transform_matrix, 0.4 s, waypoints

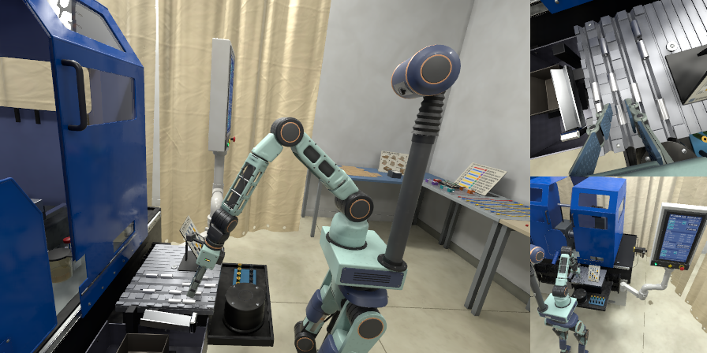R 571 102 874, 34 3 -94, 5 -100 -1, 30. Base. Camera 375 886 1514, -2 -96 -26, -100 0 9
matrix: 0.939 0.054 0.340 0.571 0.048 -0.999 0.025 0.102 0.341 -0.008 -0.940 0.874; gripper: 0.030
base: 0.000 0.000 0.000

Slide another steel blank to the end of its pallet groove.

matrix: 0.939 0.054 0.339 0.571 0.048 -0.999 0.026 0.101 0.340 -0.008 -0.940 0.872; gripper: 0.025
